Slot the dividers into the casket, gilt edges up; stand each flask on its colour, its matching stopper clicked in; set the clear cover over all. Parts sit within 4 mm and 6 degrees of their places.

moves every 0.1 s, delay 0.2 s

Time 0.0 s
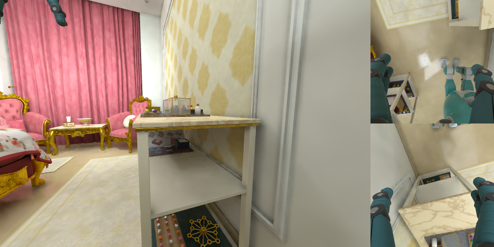C507 R533440308500600500401500489126t500425646i512574647m488574647e595418287 L408448322500600500599500512126t500575645i512426647m488426647e386424260 E494506

hold
R500498499 L500497500
R500491499e501488495 L500490499e501491498
R500482499e500478492 L500482498e501482497
R500475498501500500500e499476494 L500476499501500500500e503477498
R500473499e497477496 L500473500e505477500
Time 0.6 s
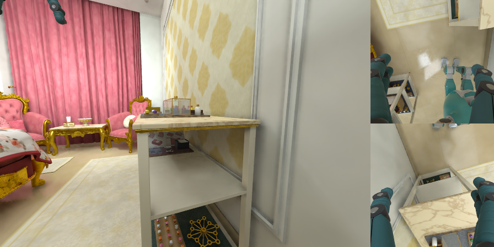C507 R533439308500600500401500489126t500425646i512574647m488574647e595419286 L408447321500600500599500512126t500575645i512426647m488426647e386424259 E494506

R500475501e497478497 L500475500e505478500
R500479501e498480497 L500479500e504479499
R500481500e499481497 L500482500e503481499
R500483500e500481497 L500483501e502482500
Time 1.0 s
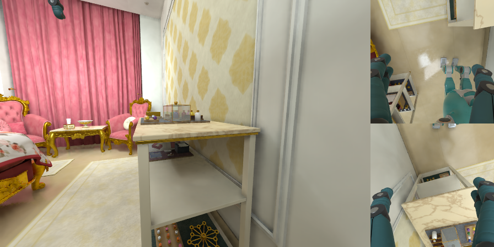C507 R533437307500600501401501489126t500425646i512574647m488574647e594417283 L408445321500600500599500512126t500575645i512426647m488426647e388423259 E494506

R500485501e500481498 L500484501e501482500
R500490502e501484498 L500490502e500484499
R500497502499500500500 L500498502499500500500
hold
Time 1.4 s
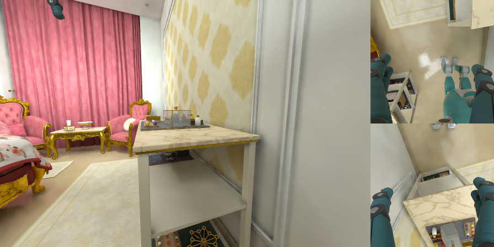C507 R533438307500600501401501489126t500425646i512574647m488574647e594417281 L408445320500600500599500512126t500575645i512426647m488426647e389423257 E494506

L500500500
hold
hold
hold
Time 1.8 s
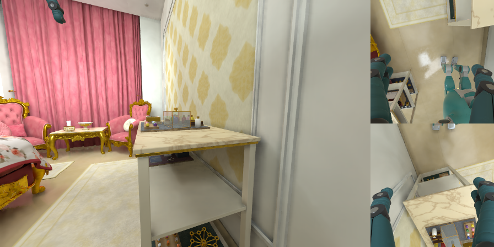C507 R533439307501600500401500489126t500425646i512574647m488574647e594416281 L408447321500600499599500512126t500575645i512426647m488426647e389423257 E494506

B501501499
B502503498
B503505497
B504507495
B505509494
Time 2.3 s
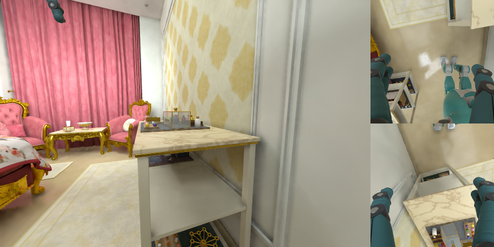C507 R533439307500600500401500489126t500425646i512574647m488574647e594416281 L408447320500600499599501512126t500575645i512426647m488426647e389422258 E494506

B506511493
B508513491
B509514490
B510516489
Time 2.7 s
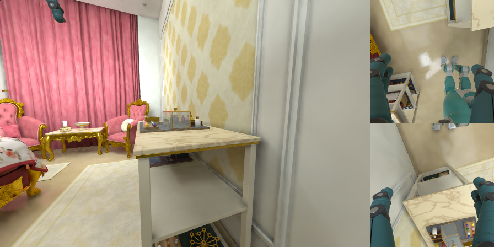C507 R533439307500600500401500489126t500425646i512574647m488574647e594416281 L408447320500600499599501512126t500575645i512426647m488426647e389423258 E494506

B510518488
B511519486
B513521485
B514522485
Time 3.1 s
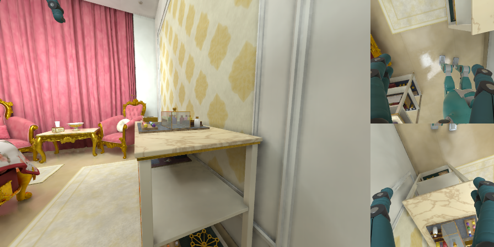C507 R533439307500600500401500489126t500425646i512574647m488574647e594416281 L408447320500600499599501512126t500575645i512426647m488426647e389422257 E494506

B515524484
B516526482
B517527481
B517528480
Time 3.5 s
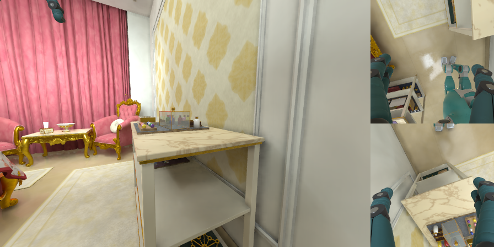C507 R533439307500600500401500489126t500425646i512574647m488574647e594416281 L408447320500600499599501512126t500575645i512426647m488426647e389422257 E494506

B518529480
B519531479
B520532478
B520533477
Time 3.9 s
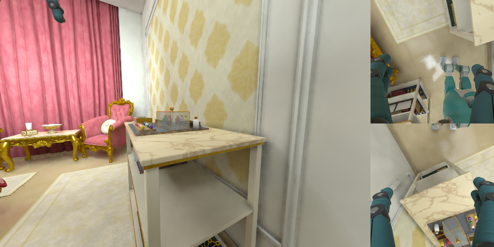C507 R533439307500600500401500489126t500425646i512574647m488574647e594416281 L408447320500600499599501512126t500575645i512426647m488426647e389422258 E494506

B521534476
B522535475
B522536475
B523537475
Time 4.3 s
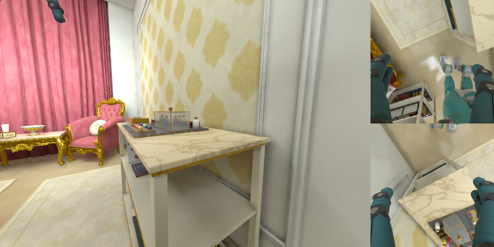C507 R533439307500600500401500489126t500425646i512574647m488574647e594416281 L408447320500600499599501512126t500575645i512426647m488426647e389422258 E494506

B523537474
B524538473
B524538473
B524538473
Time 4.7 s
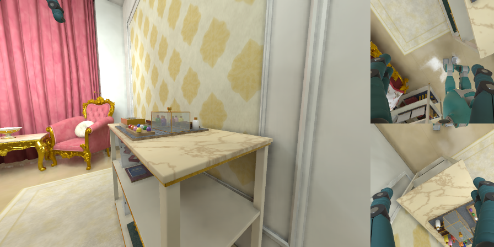C507 R533439307500600500401500489126t500425646i512574647m488574647e594416281 L408447320500600499599500512126t500575645i512426647m488426647e389422258 E494506

B524539473
B525540473
B525540473
B525540472
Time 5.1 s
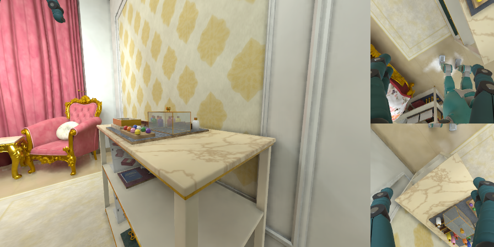C507 R533439307500600500401500489126t500425646i512574647m488574647e594416281 L408447320500600499599501512126t500575645i512426647m488426647e389422258 E494506

B524539472
R500500500 B524539472
B525539473
B525539473
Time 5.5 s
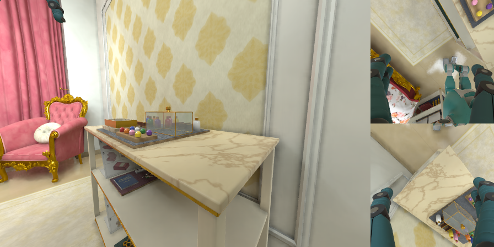C507 R533439307500600500401500489126t500425646i512574647m488574647e594416281 L408447320500600499599500512126t500575645i512426647m488426647e389422257 E494506

B524539473
B524538473
B523537474
B523537474
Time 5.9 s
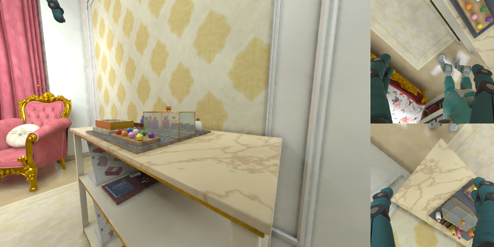C507 R533439307500600500401500489126t500425646i512574647m488574647e594416281 L408447320500600499599500512126t500575645i512426647m488426647e389422257 E494506

B523537475
B522536476
B521534476
B521533476
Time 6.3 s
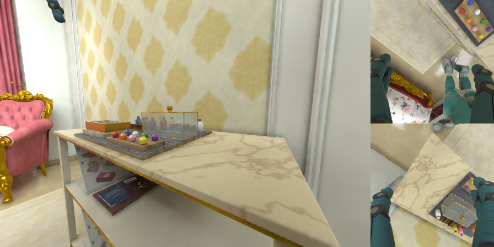C507 R533439307500600500401500489126t500425646i512574647m488574647e594416281 L408447320500600499599501512126t500575645i512426647m488426647e389422258 E494506

B520532477
B519531478
B518531479
B518529480
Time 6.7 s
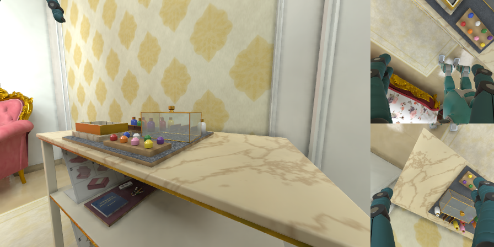C507 R533439307500600500401500489126t500425646i512574647m488574647e594416281 L408447320500600499599501512126t500575645i512426647m488426647e389422257 E494506

B517528481
B516526482
B515525483
B515523484
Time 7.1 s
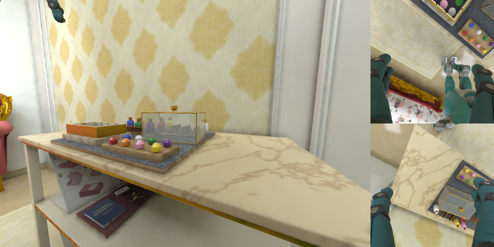C507 R533439307500600500401500489126t500425646i512574647m488574647e594416281 L408447320500600499599500512126t500575645i512426647m488426647e389422257 E494506

B514522485
B512521486
B511519487
B510517488
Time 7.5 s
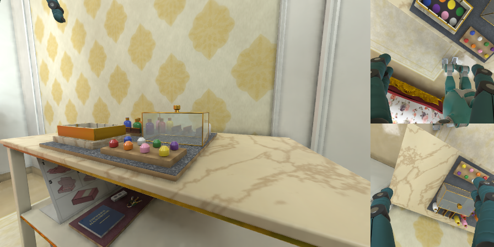C507 R533439307500600500401500489126t500425646i512574647m488574647e594416281 L408447320500600499599500512126t500575645i512426647m488426647e389422257 E494506

B509515489
B508513491
B507511492
B506510493
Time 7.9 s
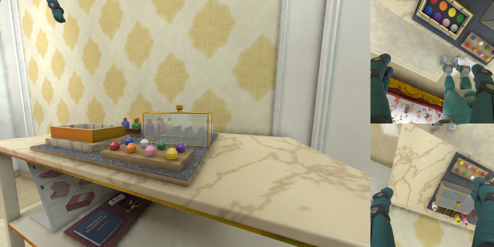C507 R533439307501600500401501489126t500425646i512574647m488574647e594416281 L408447320500600499599500512126t500575645i512426647m488426647e389422257 E494506

B505508494
B504506496
B502504497
B501502499
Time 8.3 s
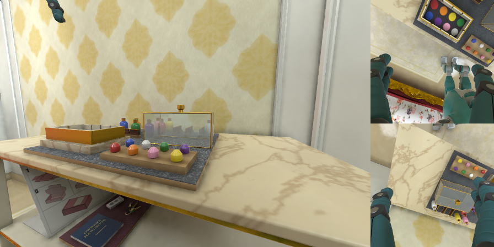C507 R533439307501600500401501489126t500425646i512574647m488574647e594416281 L408447320500600499599500512126t500575645i512426647m488426647e389422257 E494506

B501501499
B501503498
B502507495
B503511493
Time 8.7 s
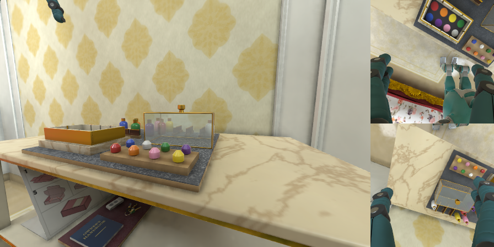C507 R533439307501600500401501489126t500425646i512574647m488574647e594416281 L408447320500600499599500512126t500575645i512426647m488426647e389422258 E494506

B505514490
B506517488
B507520486
B508523483
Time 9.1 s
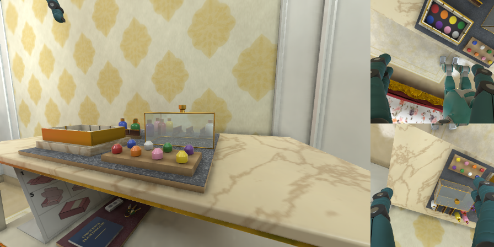C507 R533439307500600500401500489126t500425646i512574647m488574647e594416281 L408447320500600499599501512126t500575645i512426647m488426647e389422258 E494506

B509525481
B510528480
B511531478
B511533476
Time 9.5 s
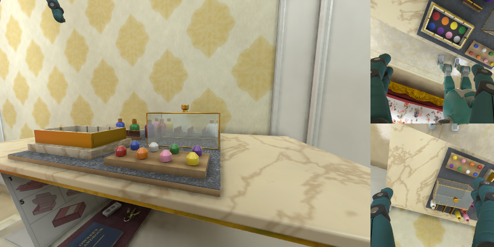C507 R533439307500600500401500489126t500425646i512574647m488574647e594416281 L408447320500600499599501512126t500575645i512426647m488426647e389422258 E494506

B512534475
B513535475
B513536474
B513537473
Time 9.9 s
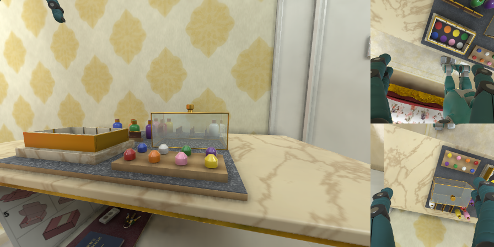C507 R533439307500600500401500489126t500425646i512574647m488574647e594416281 L408447320500600499599500512126t500575645i512426647m488426647e389422258 E494506

B513538472
B514538472
B514538472
B513537473
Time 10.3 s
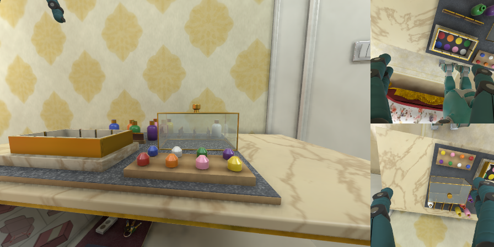C507 R533439307500600500401500489126t500425646i512574647m488574647e594416281 L408447320500600499599501512126t500575645i512426647m488426647e389422258 E494506

B513536474
B512535475
B512534476
B511532477
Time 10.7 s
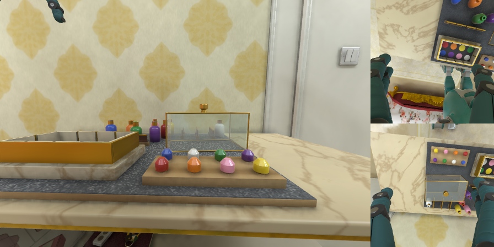C507 R533439307500600500401500489126t500425646i512574647m488574647e594416281 L408447320500600499599501512126t500575645i512426647m488426647e389422258 E494506

B510529478
B509527480
B509524483
B508521485
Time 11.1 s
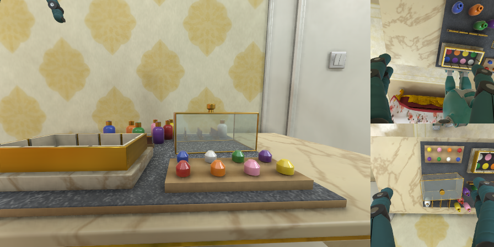C507 R533439307501600500401501489126t500425646i512574647m488574647e594416281 L408447320500600499599500512126t500575645i512426647m488426647e389422257 E494506

B506518487
B505516489
B504512491
B503508494
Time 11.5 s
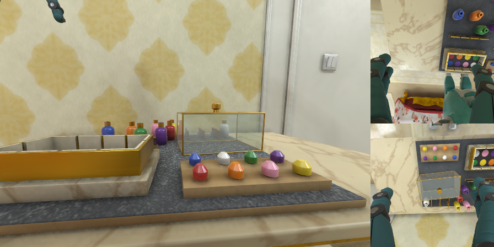C507 R533439307501600500401501489126t500425646i512574647m488574647e594416281 L408447321500600499599500512126t500575645i512426647m488426647e389422257 E494506

B502505496
hold
hold
hold
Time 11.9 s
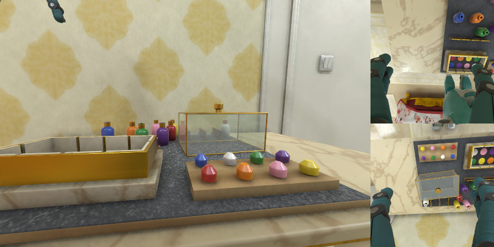C507 R533439307501600500401501489126t500425646i512574647m488574647e594416281 L408447320500600499599500512126t500575645i512426647m488426647e389422257 E494506

E510502
E529505
E545508
E544508
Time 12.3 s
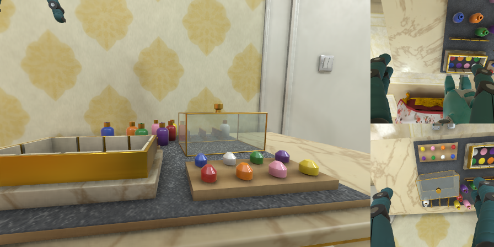C507 R534439307500600500401500490126t500425646i512574647m488574647e594416280 L409447321500600499599500511126t500575645i512426647m488426647e389422258 E494506

hold
hold
hold
hold
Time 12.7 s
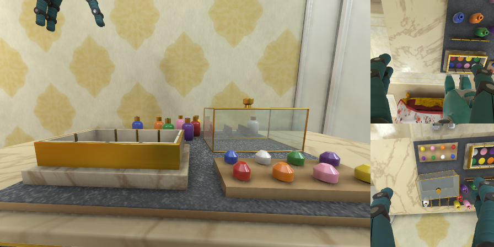C509 R548438300500600500400501507126t500425646i512574647m488574647e603415263 L427446335499600499600500494126t500575645i512426647m488426647e397422277 E504508

hold
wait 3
R499501502
R498503504501499501500
R496505507503498502500
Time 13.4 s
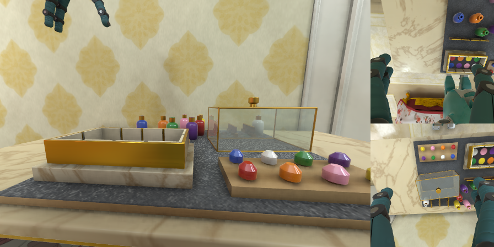C509 R549438299500600500400500508126t500425646i512574647m488574647e603415261 L428446336499600499600500493126t500575645i512426647m488426647e398422278 E505508

R495507511504497503500
R493509514505497504500
R491511517506496505500
R490512520508495506500
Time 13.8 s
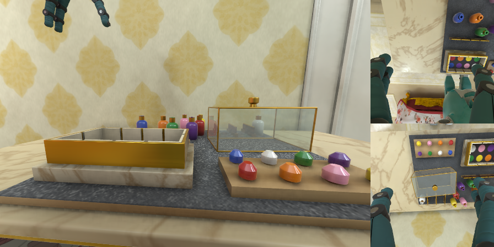C509 R547440302498600503400498505126t500425646i512574647m488574647e604416262 L428446336499600499600500493126t500575645i512426647m488426647e398422278 E505508

R489513522510494506500e506513507
R488513524511493507500
R487514527512492508500
R485513529513491508500
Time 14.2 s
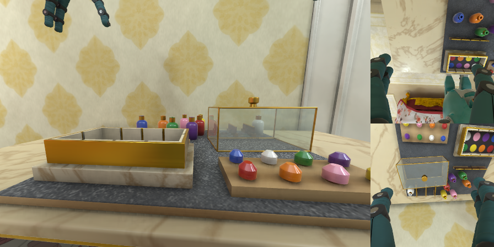C509 R542446312488598516401488495126t500425646i512574647m488574647e606420265 L428446336499600499600500493126t500575645i512426647m488426647e398421278 E505508

R484512529515490508500e507517508
R483510530518489508500e509520508
R483508530520488508500e510521506
R483505528521487508500e510522505
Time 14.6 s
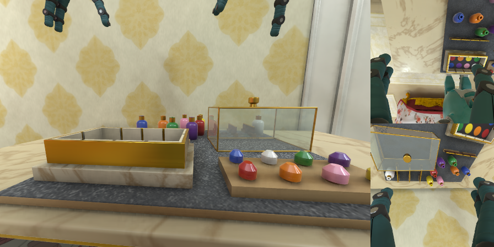C509 R535451326473590533405479478126t500425646i512574647m488574647e608427268 L429446336500600499600500492126t500575645i512426647m488426647e398422278 E505508

R482502526522487508500e511522503
R482499524525486508500e512524502
R483496520527485508500e513525500
R484492514528485507500e512524499
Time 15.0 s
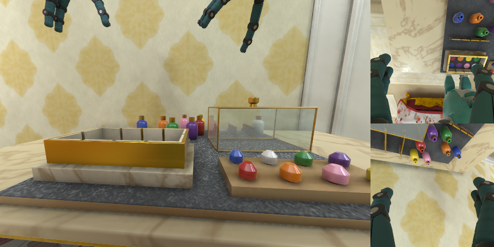C509 R527453337457575550413479456126t500425646i512574647m488574647e612436271 L428446336500600499600500493126t500575645i512426647m488426647e398422278 E505508

R484487508530485506500e511525499
R486483503532485507500e511525497
R491477502532489508500e512519493
R498467505530494510500e510511492
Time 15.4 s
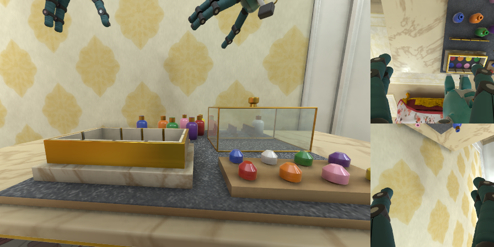C509 R519447345435540565429499429126t500425646i512574647m488574647e617447271 L428446336500600499600500493126t500575645i512426647m488426647e398421278 E505508

R504461506527496511500e507503492
R506462503525495510500e506500492
R505466495523493508500e505498492
R502475487521489504500e505498492
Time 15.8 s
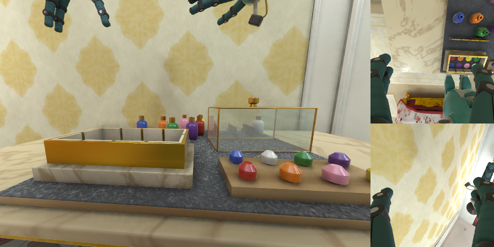C509 R518432347426500567434521428126t500425646i512574647m488574647e622453268 L429446336500600499600500492126t500575645i512426647m488426647e398422278 E505508

R498483480520486500500e504499494
R494492478519485497500e502500497
R485503475518481492500e498500503
R480510477515482489500e493498509
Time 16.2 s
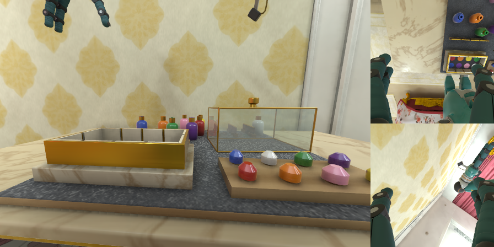C509 R518421341417478552444541428126t500425646i512574647m488574647e624451264 L429446336500600499600500492126t500575645i512426647m488426647e398422278 E505508

R477513475516482485500e490493511
R478515469521481481500e490492510
R482519464524479478500e490491509
R488525465524480475500e490488507
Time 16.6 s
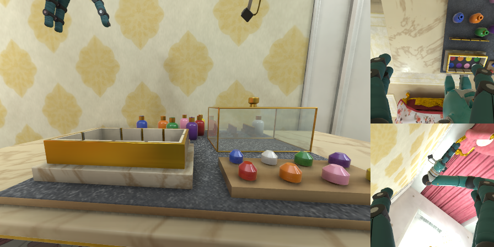C509 R509425328403487520476568431126t500425646i512574647m488574647e621450267 L429446336499600499600500492126t500575645i512426647m488426647e398422278 E505508

R495530471523482473500e490487506
R502535479521484472500e490488506
R510537488519486471500e490489506
R516536496517488471500e490488505
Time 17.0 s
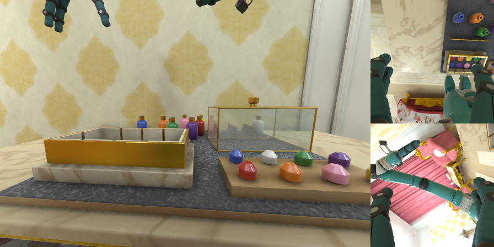C509 R504438314403523494523588459126t500425646i512574647m488574647e617445270 L428446336499600499600500493126t500575645i512426647m488426647e398421278 E505508

R522533502515491471500e490489505
R526528507514494471500e490488504
R529522511513496472500e491489503
R531517513511498473500e491489503
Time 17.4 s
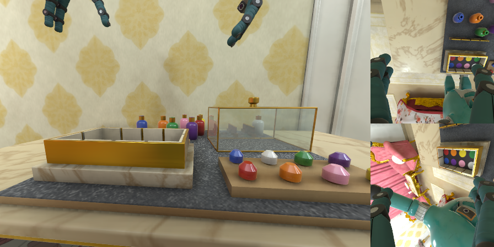C509 R512454313424564490564575487126t500425646i512574647m488574647e613441272 L429446336499600499600500492126t500575645i512426647m488426647e398422278 E505508

R533512514510500474500e492490502
R533507514509502476500e492489501
R531503514508503478500e492490501
R529499513508503480500e493492501
